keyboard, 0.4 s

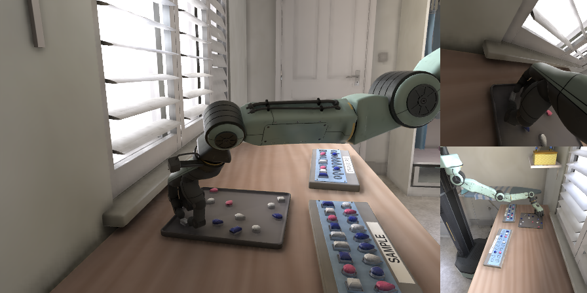R -82 321 664, 0 100 0, -56 0 83, 14, tips 22 33 129, 23 80 131, 8 53 89, -13 49 80. Base. Camera 333, -1 22 97, 100 3 0

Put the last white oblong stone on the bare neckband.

> r4 w6 x1
